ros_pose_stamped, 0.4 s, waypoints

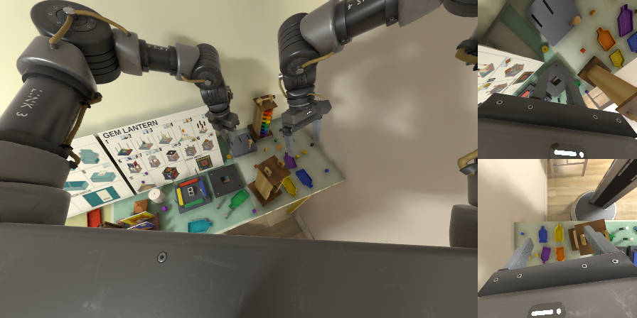R 433 -185 313, -40 -30 -87, -59 81 0, 100. L 542 69 208, -1 -15 -99, -51 -85 13, 32. Base. Camera 119 4 709, 53 3 -85, 5 -100 0
right_pose: {position: {x: 0.4331, y: -0.1851, z: 0.3126}, orientation: {x: 0.300, y: -0.918, z: 0.080, w: 0.246}}
right_gripper: {position: 0.0998}
left_pose: {position: {x: 0.5415, y: 0.0689, z: 0.2081}, orientation: {x: 0.962, y: -0.262, z: 0.013, w: 0.072}}
left_gripper: {position: 0.0320}
base: {forward: 0.0000, left: 0.0000, turn_left: 0.000}

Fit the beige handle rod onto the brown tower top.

right_pose: {position: {x: 0.4332, y: -0.1856, z: 0.3128}, orientation: {x: 0.300, y: -0.918, z: 0.080, w: 0.246}}
left_pose: {position: {x: 0.5607, y: 0.0476, z: 0.1886}, orientation: {x: 0.996, y: 0.022, z: -0.007, w: 0.089}}
base: {forward: -0.0001, left: 0.0000, turn_left: 0.000}
